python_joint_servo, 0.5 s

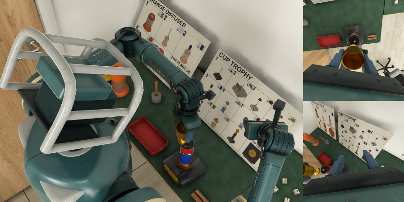R joints 47 26 -25 100 -117 84 -14, 559 -107 1115, 42 60 -68, 82 -58 0, 59. L joints 84 20 -82 109 -94 98 73, 377 20 1057, 0 0 -100, -25 -97 0, 57. Torso joints 480. Base. Camera -41 -436 2021, 32 51 -80, 84 -54 0
right.servo_j([0.818, 0.461, -0.433, 1.754, -2.042, 1.471, -0.250])
right.gripper.move(0.059)
left.servo_j([1.467, 0.349, -1.429, 1.899, -1.633, 1.703, 1.281])
left.gripper.move(0.057)
torso.move(0.480)
base.move(0.000, 0.000, 0.000)

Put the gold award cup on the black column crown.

left.servo_j([1.465, 0.326, -1.436, 1.812, -1.648, 1.691, 1.217])
left.gripper.move(0.047)
